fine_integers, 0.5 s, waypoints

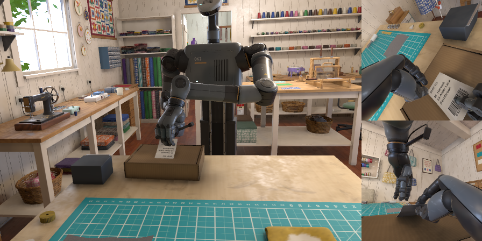R 472 -141 107, 88 27 -39, 47 -47 74, 0, tips 17 39 123, 24 51 125, 6 44 69, -13 42 61. L 551 -107 133, -13 5 -99, -93 33 14, 3, tips 16 -37 124, 24 -56 125, 6 -57 125, -13 -57 121. Base. Camera 1529 218 470, -93 -26 -24, -26 97 -4
47226,-14102,10738,19264,13697,14909,0,1658,3877,12264,2377,5052,12472,560,4378,6878,-1335,4163,6116,55149,-10725,13293,17690,-24946,-1727,318,1650,-3686,12369,2430,-5621,12502,560,-5687,12459,-1349,-5724,12079,0,0,0

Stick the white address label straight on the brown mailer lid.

46910,-14109,9878,19455,13782,14756,0,1740,4184,12198,2379,4847,12403,560,4377,6799,-1337,4161,6125,54790,-11493,12229,17691,-24949,-1716,372,1639,-3684,12365,2462,-5610,12453,560,-5622,12393,-1395,-5729,12077,1,-5,3
